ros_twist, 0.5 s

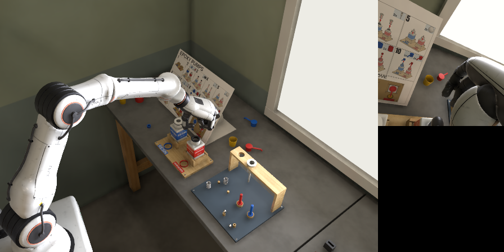R 737 223 994, 1 5 -100, 97 -25 0, 27, tips 23 33 155, 24 100 156, 9 62 105, -14 57 94, -31 56 84. Base. Camera 241 -658 1942, 33 65 -68, 89 -46 -1

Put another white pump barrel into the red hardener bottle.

twist: {linear: {x: 0.109, y: -0.255, z: 0.009}, angular: {x: -0.05, y: 0.02, z: -0.10}}
gripper: {position: 0.027}
thumb: {thumb_x: 0.000, thumb_y: 0.000, thumb_z: 0.000}
index: {index_x: 0.000, index_y: 0.000, index_z: 0.000}
middle: {middle_x: 0.000, middle_y: 0.000, middle_z: 0.000}
ring: {ring_x: 0.000, ring_y: 0.000, ring_z: 0.000}
little: {little_x: 0.000, little_y: 0.000, little_z: 0.000}
cmd_vel: {linear: {x: 0.000, y: 0.000}, angular: {z: 0.000}}
